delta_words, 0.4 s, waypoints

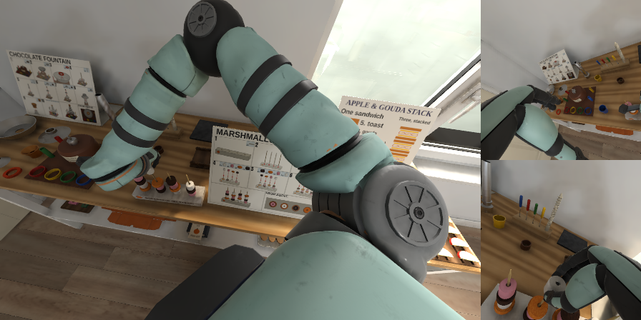R -261 426 295, -31 95 10, 30 0 95, 18, tips 14 23 104, 18 53 105, 4 54 105. L -344 86 117, 0 100 0, 62 0 -78, 81, tips 13 10 103, 18 -89 104, 3 -90 105. Base. Head -39 47. Camera 604, 5 78 63, 100 -7 0

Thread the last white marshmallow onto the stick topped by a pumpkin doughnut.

R left 4 down 50 away 2 close 15t500506499i500496499m500498499 L right 0 B500500500
